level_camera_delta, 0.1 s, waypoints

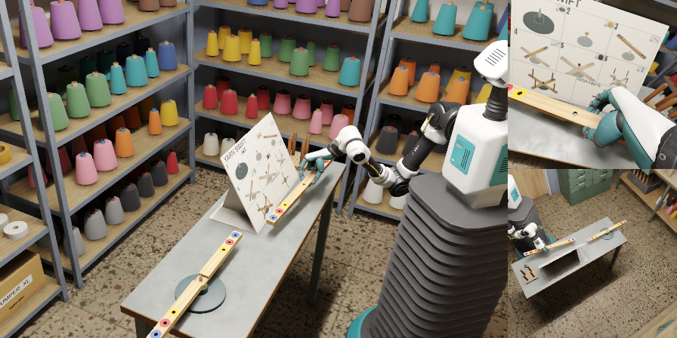R 258 946 1480, -20 93 -31, -84 0 55, 26, tips 15 26 124, 23 67 125, 6 67 124, -10 43 56, -22 42 51. Base. Camera 1044, 3 52 85, 100 -6 0

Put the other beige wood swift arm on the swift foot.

R501499500500500500486t504536485i498482494m499483493r500500500l501500501 B502503500
